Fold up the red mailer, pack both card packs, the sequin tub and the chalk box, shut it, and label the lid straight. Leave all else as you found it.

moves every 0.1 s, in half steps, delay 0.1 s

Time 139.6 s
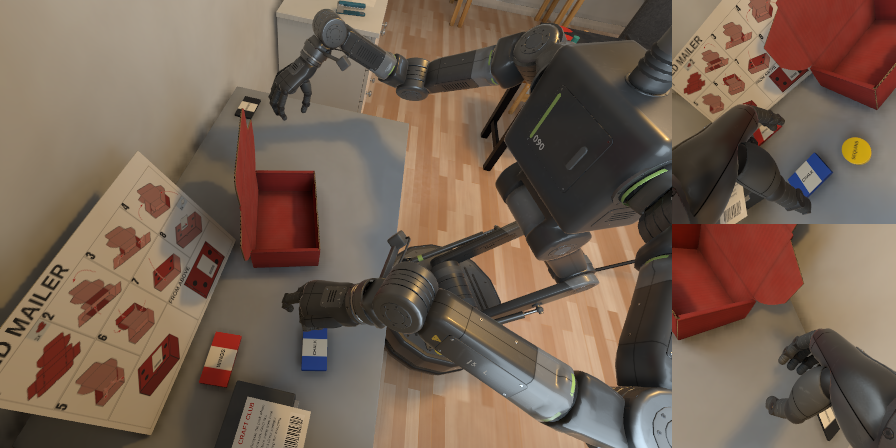C556 R482649440500600500415500447046t515516624i521577625m504578625r487578622l472580609e568636471 L505648301500600500596500474096t515512623i523394624m506394625r490460568l478461560e595601253

Rt500492501i500509502m500506501r500493498l500498500 Lr500500499
Rt500482501i501519501m501515501r501473485l503481496
Rt500477499i502520499m502523500r502464465l506462479
Rt500480497i502518497m502522499r503473452l506464462
Rr501490462l502481458
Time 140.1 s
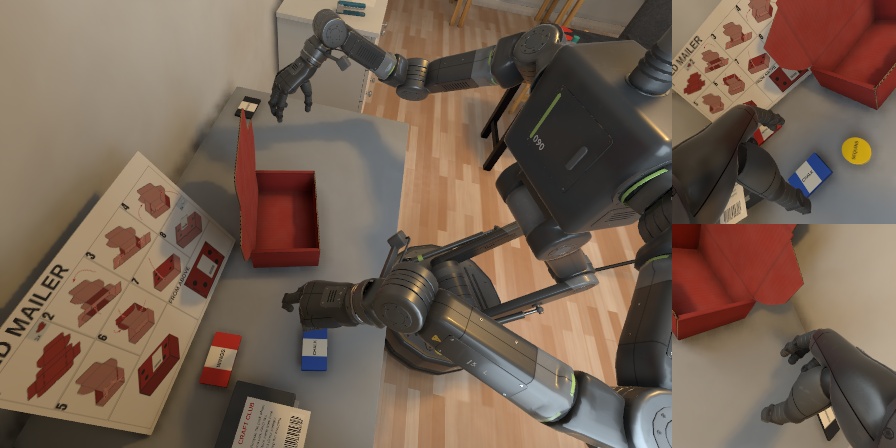C556 R482649440500600500415500447080t515499625i522595626m505593626r488550605l477558603e568636471 L505649301500600500596500474096t515512623i523394624m506393625r490460566l478461560e595601253

Rl501495475
Rl500501488
Rr500500498l501501496
Rl501501497
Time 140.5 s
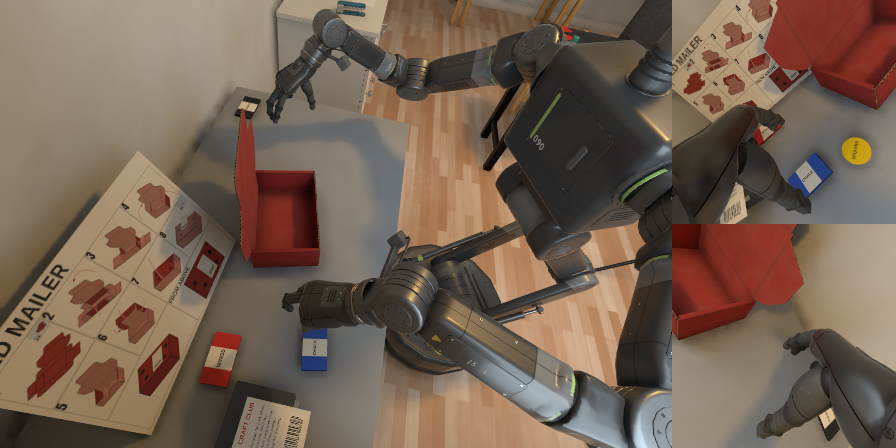C556 R482649440500600500415500447096t515488623i524605624m506606625r490540567l478538562e568636471 L505648301500600500596500474096t515512623i523394624m506394625r490460566l478461560e595601253

B503500499
B512498497
B527494493
B539491490
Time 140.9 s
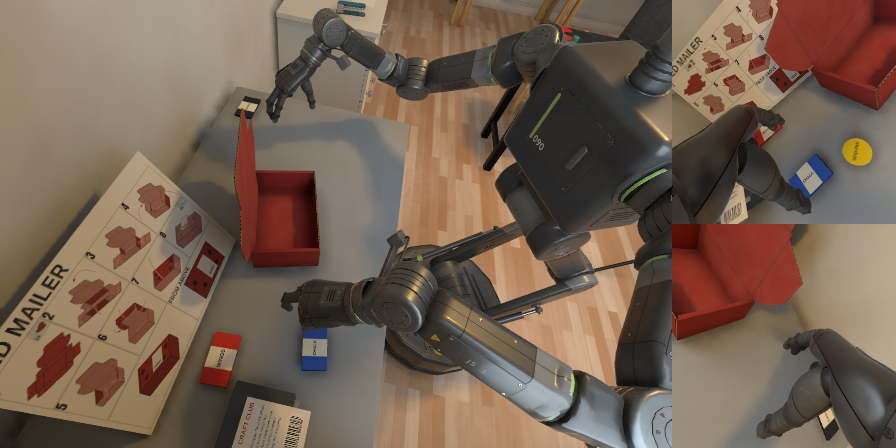C556 R482648441499600500415500448096t515488623i524605624m506606625r490540566l479539559e567636471 L504648301500600500596500473096t515512623i523394624m506394625r490460566l478461560e593601253

B543491488
B539492490
B526495493
hold
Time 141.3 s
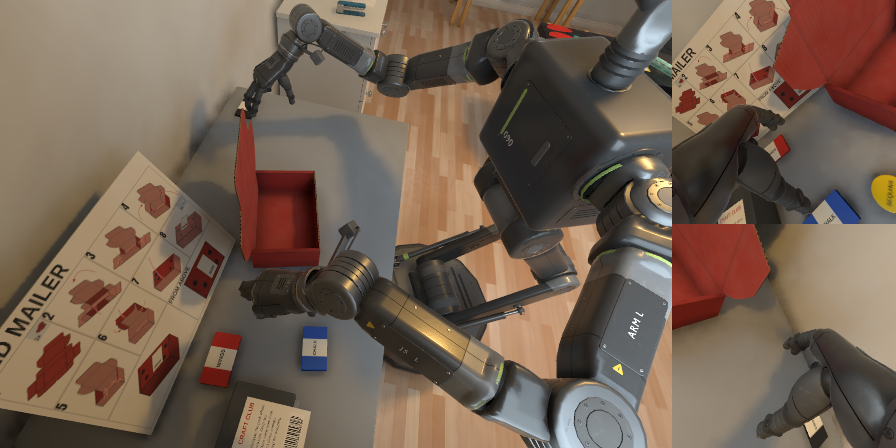C556 R465649446500600500413500450096t515488623i524605624m506606625r490540566l479539559e553636474 L483649306501600500596499470096t515512623i523394624m506393625r490460566l478461560e573601255

hold
hold
hold
hold
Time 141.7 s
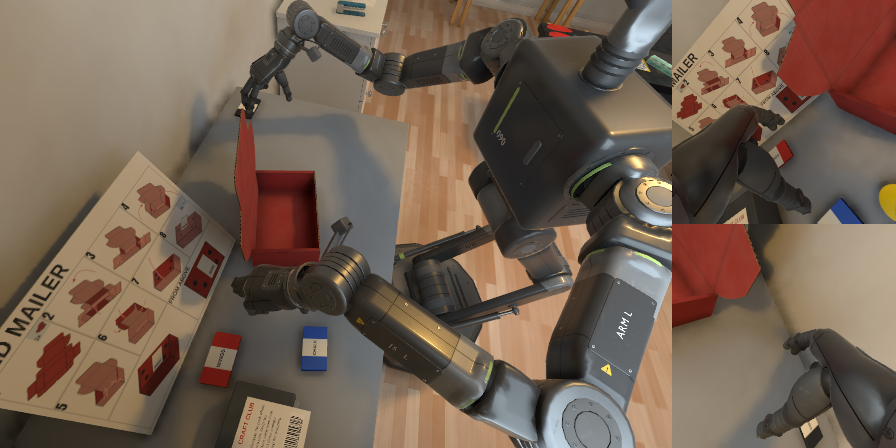C556 R466648447499600500413499451096t515488623i524606624m506606625r490540566l479539559e552636475 L483647306500600500595500470096t515512623i523394624m506393625r490460566l478461560e571601254

hold
hold
hold
hold
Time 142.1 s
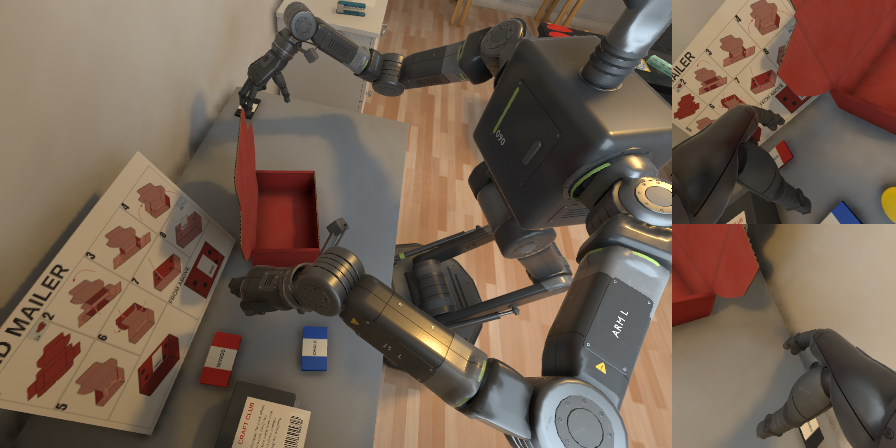C556 R464649447500600500413500451096t515488623i524606624m506606625r490540566l479539559e551636474 L481649307501600500595500470096t515512623i523394624m506393625r490460566l478461560e570601255

hold
hold
hold
hold
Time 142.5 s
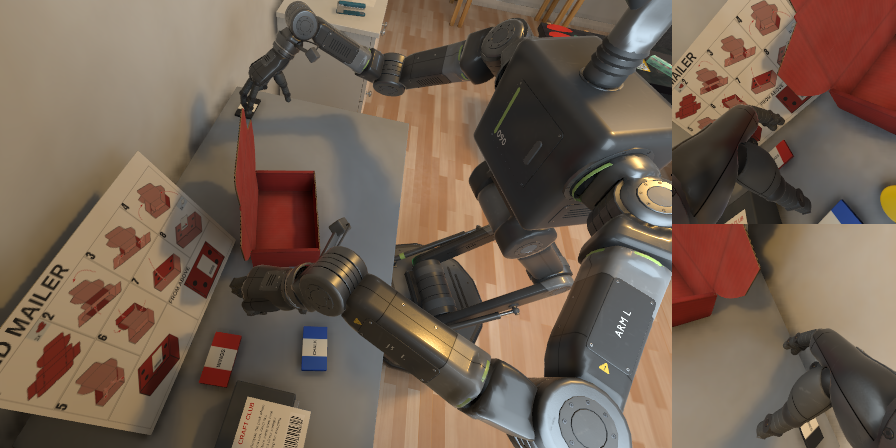C556 R464649447500600500413500451096t515488623i524606624m506606625r490540566l479539559e551636474 L482648306500600500595500470096t515512623i523394624m506393625r490460566l478461560e570601255

hold
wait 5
R499496506500502500500
R480498536500508500500
R459498568500518502500
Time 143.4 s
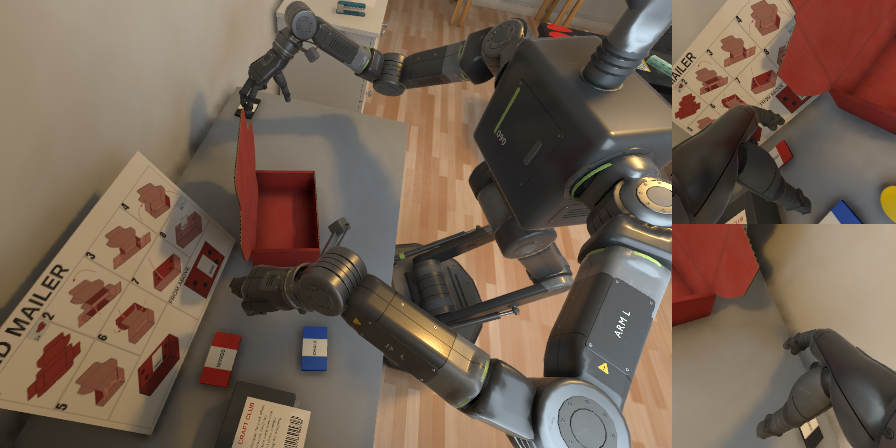C556 R463649449500600500412500452096t515488623i524606624m506606625r490540566l479539559e551635475 L482648306500600500595500470096t515512623i523394624m506393625r490460566l478461560e570601255

R448498586500528502500
R448498584500534502500t500509502i500493501m500497500
R453498577500538502500t500514502i500487501m500492500
R455498571500538502500t500515501i500485501m500488500
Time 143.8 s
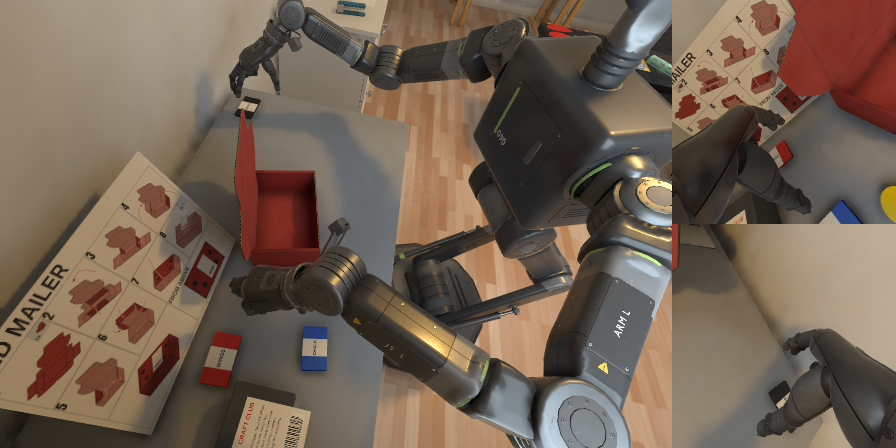C556 R454649463500600500405500468095t515492624i523601625m506604625r490540566l479539559e548631475 L482648307500600500595500470096t515512623i523394624m506393625r490460566l478461560e570601255

R459498568500540502500t500505500i500494500m500488500
R459502566500540502500t500504500i500496500m500495500
R460518562500540502500m500495500
R463536557500538502500t500506500m500499500
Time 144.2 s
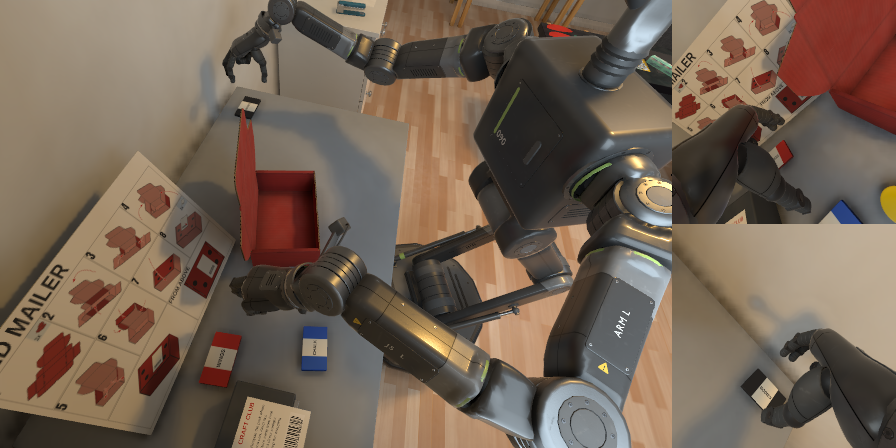C556 R446650477499600500400499494073t515503624i523590625m506592625r490540566l479539559e544627474 L482648306500600500595500470096t515512623i523394624m506393625r490460566l478461560e570601255

R475562541500536502500t500510500i500497500m500497500r500500498l500500498
R484578525503534504500t500501500i500499500m500499500r501500500l501500500
R495580509502524502500t500497500m500498500r500500501l500500501
R500566502502514502500i500501500l500500501
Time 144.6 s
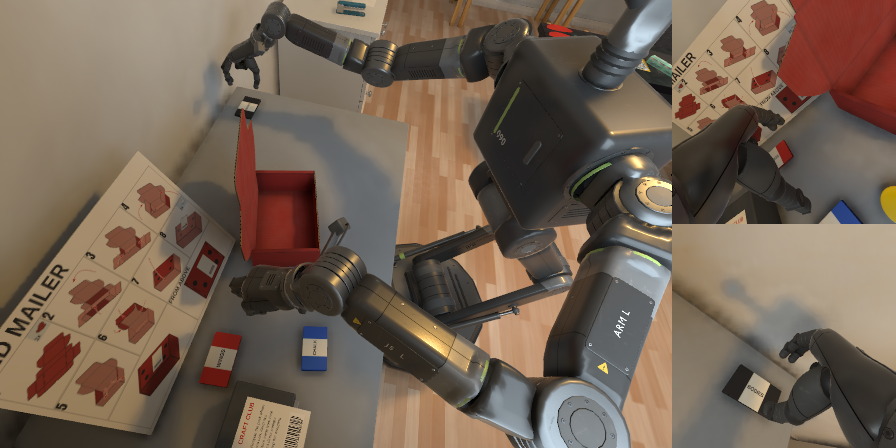C556 R441662484498600500402498517065t515509625i523588625m506590625r490540565l479539559e542626471 L482649307500600500595500470096t515512623i523394624m506393625r490460566l478461560e570601255

R502538500500506502500
hold
hold
hold
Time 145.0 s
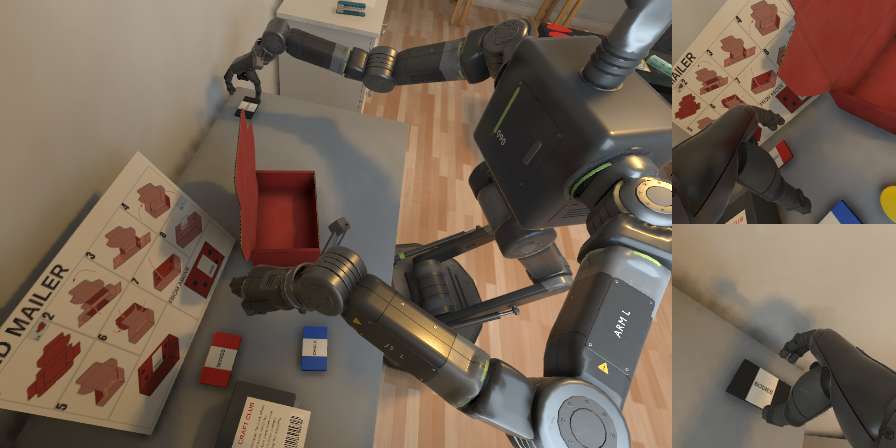C556 R441669485498600500402498521068t515505625i523588625m506589625r490540566l478539560e542629469 L482648307500600500595500470096t515512623i523394624m506393625r490460566l478461560e570601255

hold
hold
R502496498
hold
hold
R502496500
hold
hold
R502496500
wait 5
R502502500
R506532501
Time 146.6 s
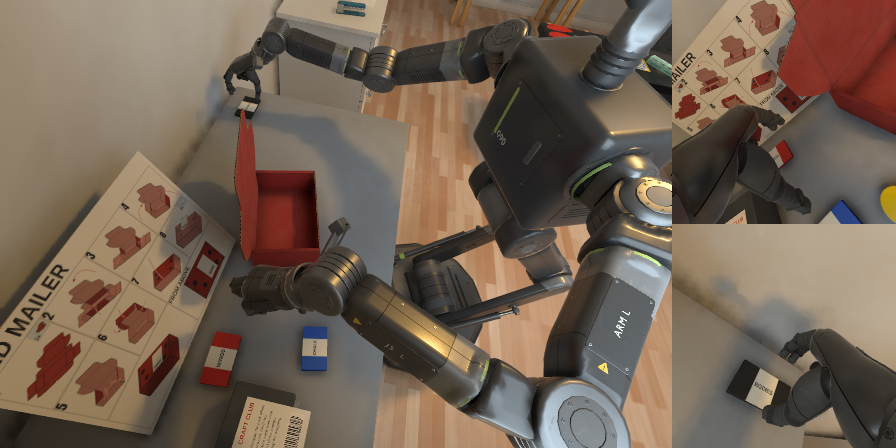C556 R440669485498600500402498521068t515505625i523588625m506589625r490540566l478539560e542629469 L482648307500600500595500470096t515512623i523394624m506393625r490460566l478461560e570601255

R508562501500498500500
R508568501
R504544501
R502520500
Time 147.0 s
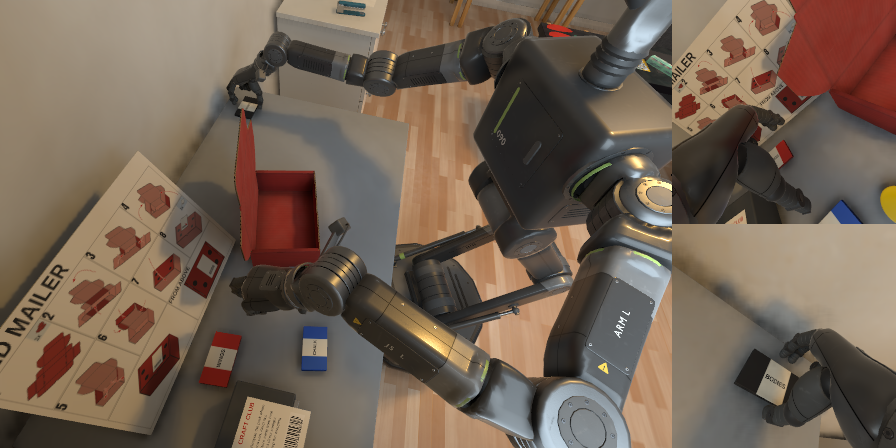C556 R441680485498600500402498520068t515505625i523588625m506589625r490540566l478539560e543632468 L482649307500600500595500470096t515512623i523394624m506393625r490460566l478461560e570601255

R504506499
hold
Rt500502500i500497500m500497500
Rt500505500i500495500m500495500
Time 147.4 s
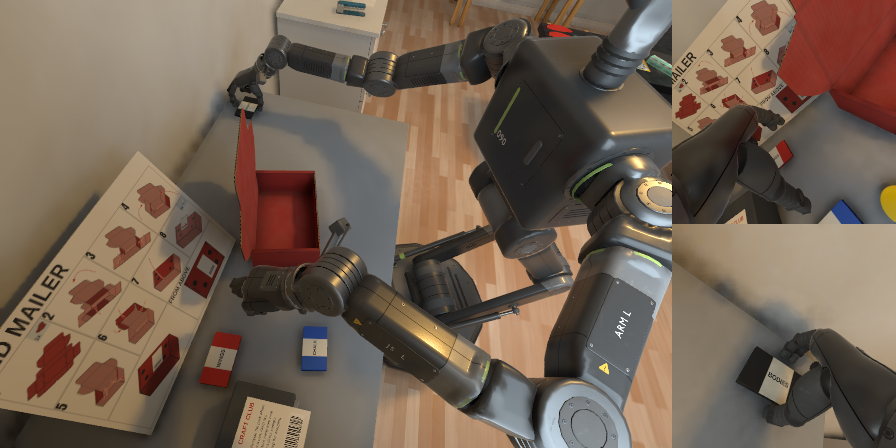C556 R441680485498600500402498520067t515505624i523588625m506588625r490540566l478539560e543632468 L482648306500600500595500470096t515512623i523394624m506393625r490460566l478461560e570601255

Ri500495500m500495500
Ri500495500m500495500
Rt500505500i500495500m500495500
Ri500495500m500495500
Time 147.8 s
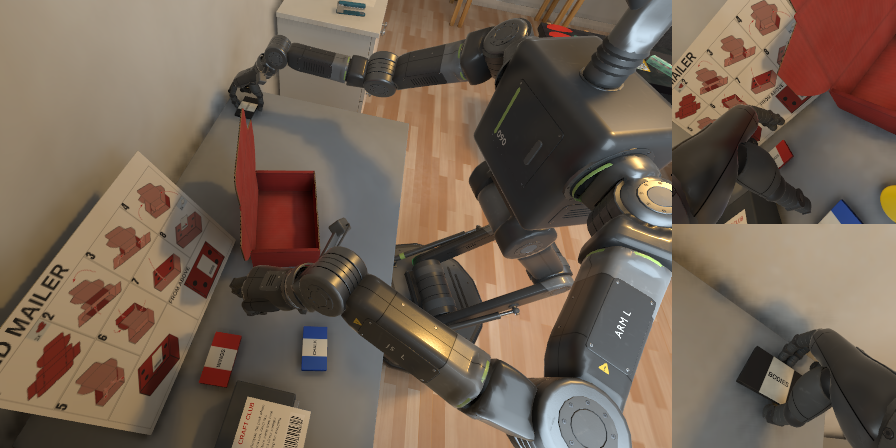C556 R442680485498600500402498521061t515506624i523582625m506582625r490540566l478539560e543632468 L482648306500600500595500470096t515512623i523394624m506393625r490460566l478461560e570601255

Rt500505500i500495500m500495500
Rt500506500i500495500m501495500
Ri500495500m501495500
Rt500506500i500495500m500495500
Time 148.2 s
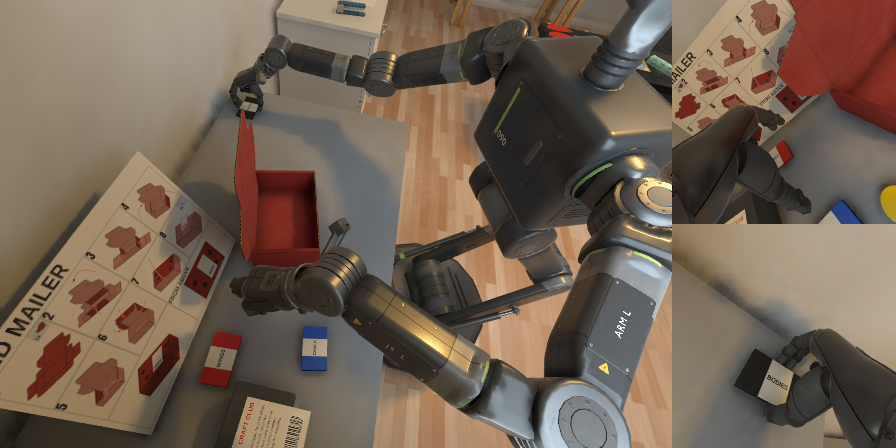C556 R442681485498600500402498521053t515507624i523575625m507576625r490540566l478539560e543632468 L482649306500600500595500470096t515512623i523394624m506393625r490460566l478461560e570601255

Rt500502500i501500500m500499500
Rt501507500i500499500m500498499r500500499l501500499
Rt501510500i500498500r500500497l501500497
R502502500i499497499m500497499
R502500500t501511500i499497499r500500497l501500497
Rr500500497l501500498
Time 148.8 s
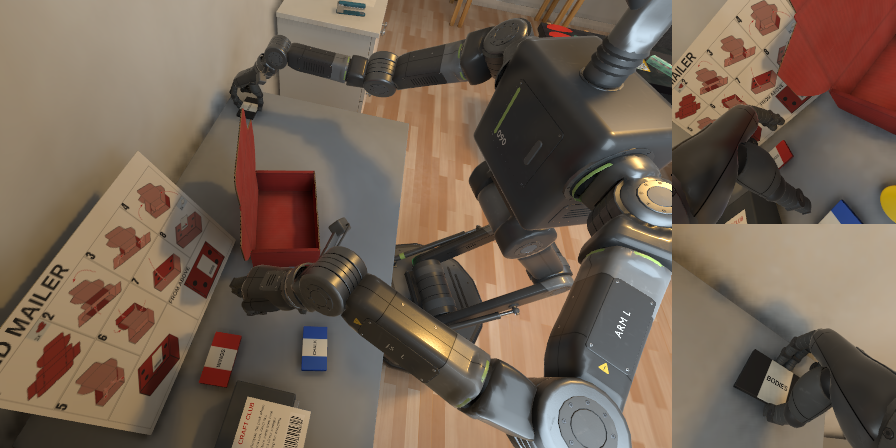C556 R442681485498600500402498521052t515507624i524574625m507575625r490540564l479539557e543632468 L482648306500600500595500470096t515512623i523394624m506393625r490460566l478461560e570601255

R502496500i500497500l500500498
R502490500m500497500r500500497l500500498
R502478500
R502458500t500509500i500495500m500495499r500501498l500501498
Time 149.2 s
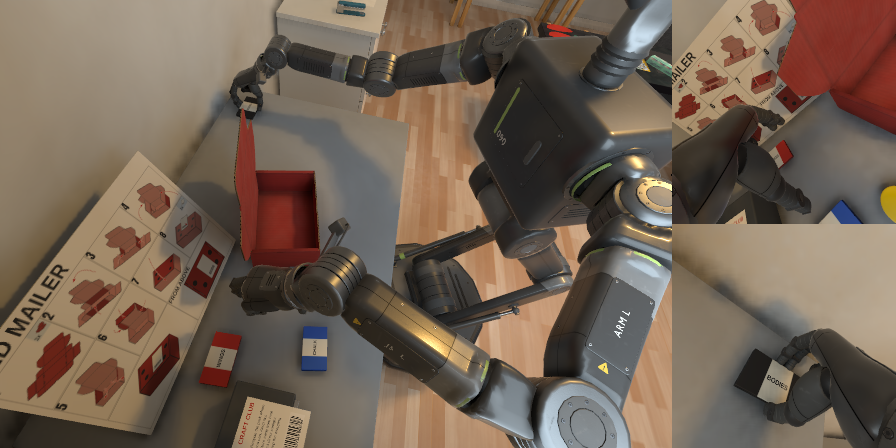C556 R441680485498600500402498520051t515509624i524575625m507575625r490540560l479539555e543632468 L482649306500600500595500470096t515512623i523394624m506393625r490460566l478461560e570601255

R502444500
R502454500
Ri499496499r500501499l500501499
hold
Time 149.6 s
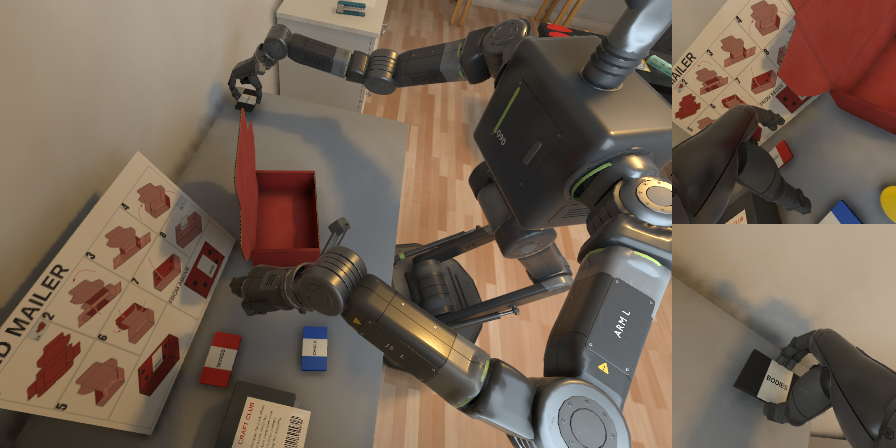C556 R441672485498600500402498521051t515509625i524575626m507575626r490540559l478540553e544631470 L482648306500600500595500470096t515512623i523394624m506393625r490460566l478461560e570601255

hold
Rr500501499
hold
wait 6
R502450500
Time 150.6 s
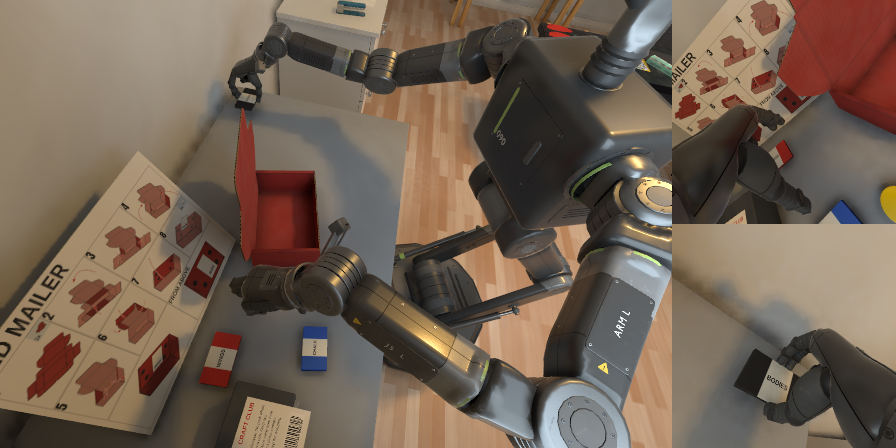C556 R441672485498600500402498520051t515509625i523575625m507575625r490542557l478541552e543631470 L482648307500600500595500470096t515512623i523394624m506393625r490460566l478461560e570601255

R504406497
R506372489
R520388474
R535416447
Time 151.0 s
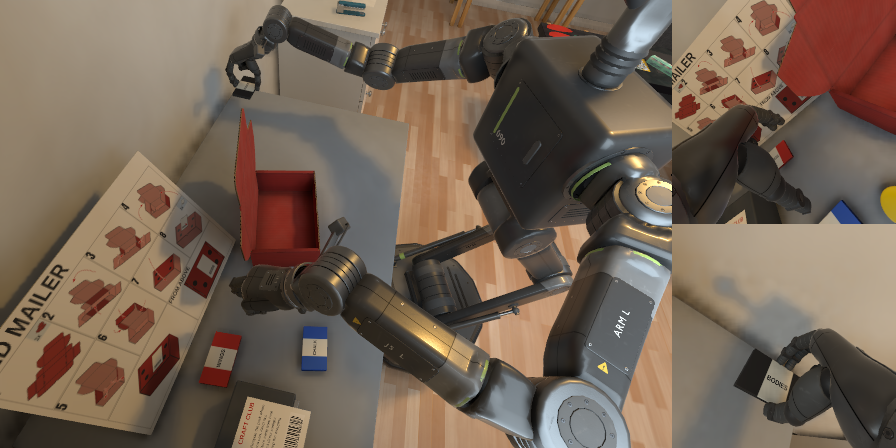C556 R442656484497600500402497521051t515509625i523575625m507575625r490542557l478541552e543627472 L482648307500600500595500470096t515512623i523394624m506393625r490460566l478461560e570601255

R555452419
R566482401
R569492395500498498500
R569498395500496498500
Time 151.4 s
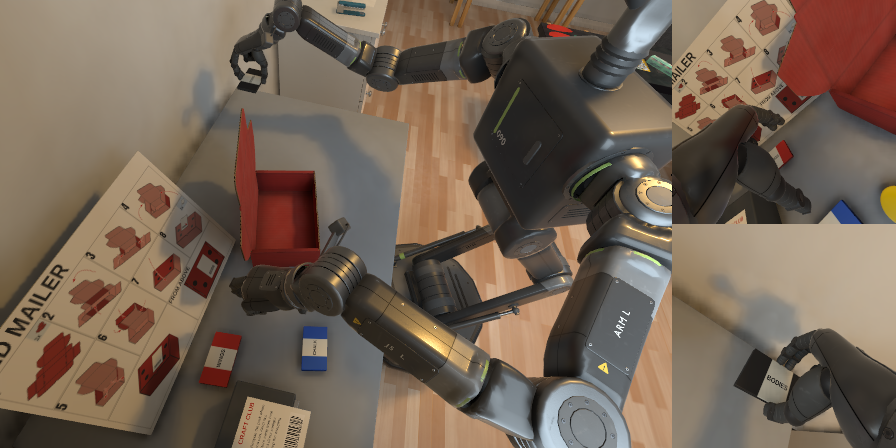C556 R450647471497600501402497521051t515509625i523575625m507575625r490542557l478541552e547632473 L482649306500600500595500470096t515512623i523394624m506393625r490460566l478461560e570601255

R567502395500492498500
R567502397500490498500
R567502395500488498500
R562500392498486498500
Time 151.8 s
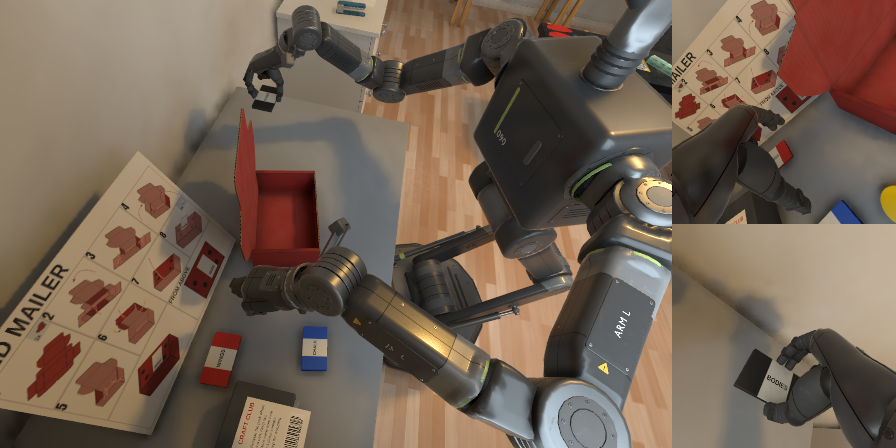C556 R465647449497600501401497516051t515509625i523575625m507575625r490542557l478541552e552641469 L482649306500600500595500470096t515512623i523394624m506393625r490460566l478461560e570601255

R556500389498484498500
R545500383500482498500
R532500383500484498500
R524498380500484500500
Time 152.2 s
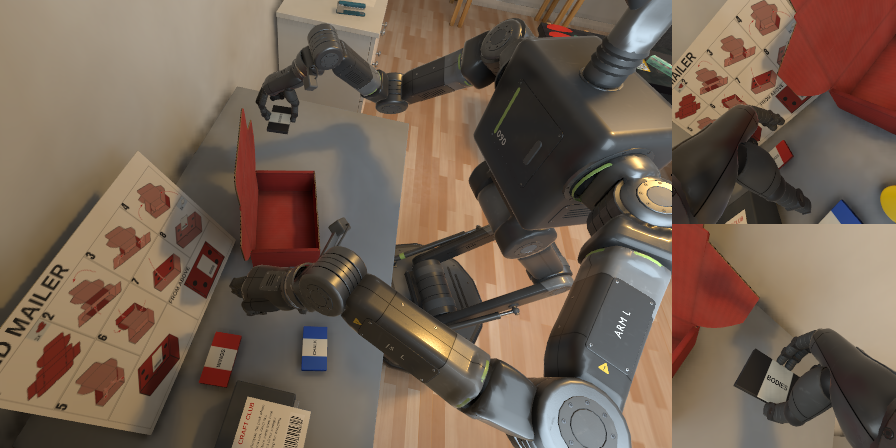C556 R474647430498600500400498507051t515509625i523575625m507575625r490542557l478541552e553645464 L482648306500600500595500470096t515512623i523394624m506393625r490460566l478461560e570601255

R522500379500484500500
R522498379500484500500
R522500379498486498500e477500435
R521512385498490498500
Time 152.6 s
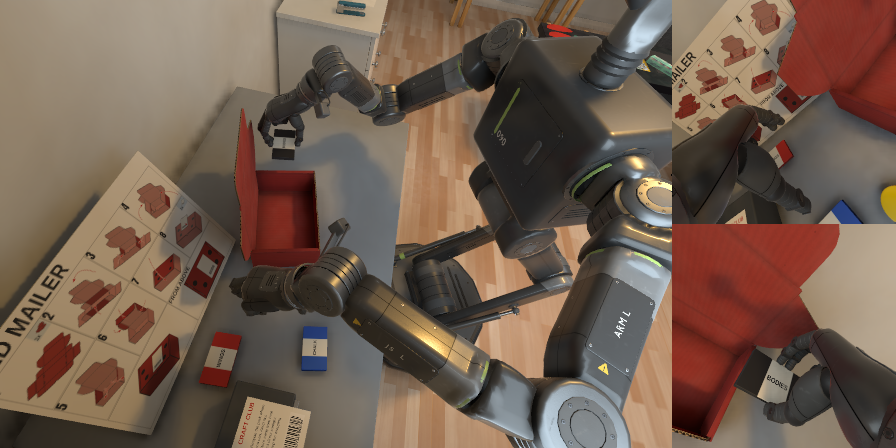C556 R478647404498600501400498495051t515509625i523575625m507575625r490542557l478541552e547646448 L482649306500600500595500470096t515512623i523394624m506393625r490460566l478461560e570601255

R518530393500492500500
R514564427
R509594458
R506614487498500500500
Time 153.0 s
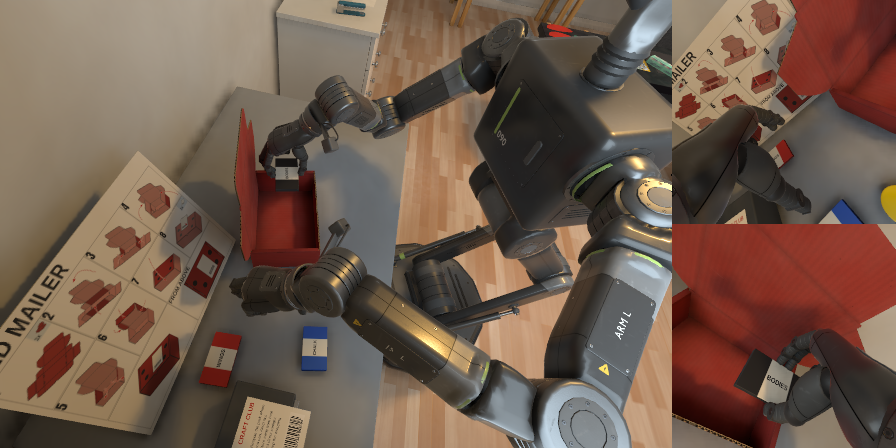C556 R481653386498600500400498491051t515509625i523575625m507575625r490542557l478541552e547648440 L482649306500600500595500470096t515512623i523394624m506393625r490460566l478461560e570601255

R504612497
R503596504
R502574502t500507500i500497500m499497500
R500540502t500502500i500499500m500499500
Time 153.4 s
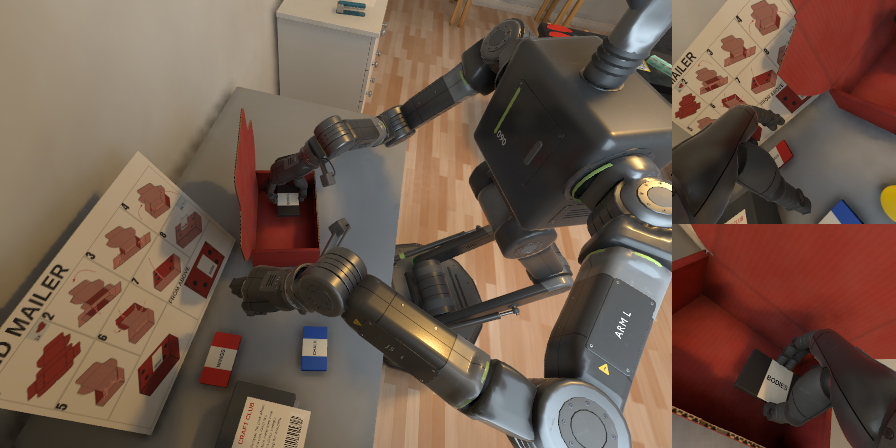C556 R481674384498600500400498491051t515509625i523575625m507575625r490542557l478541552e556655442 L482649306500600500595500470096t515512623i523394624m506393625r490460566l478461560e570601255

R500516502t500499500i500501500m500501500
Rt500499500i500501500
Rt500498500i500502500m500502500
Rt500497500i500503500m500503500
